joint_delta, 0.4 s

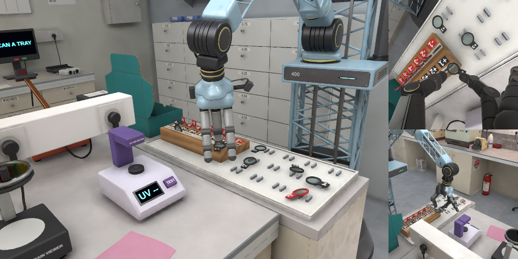R joints -1 45 -1 84 -7 64 -35, 763 -31 109, -23 -12 -96, 75 61 -26, 27, tips 0 -27 176, 30 124 157, 0 24 178, -30 124 157. Torso joints 597. Camera 1427 468 430, -70 -62 -35, -65 76 -5

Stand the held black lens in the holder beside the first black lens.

R424564400405542615830499t500500500i500500500m500500500r500500500
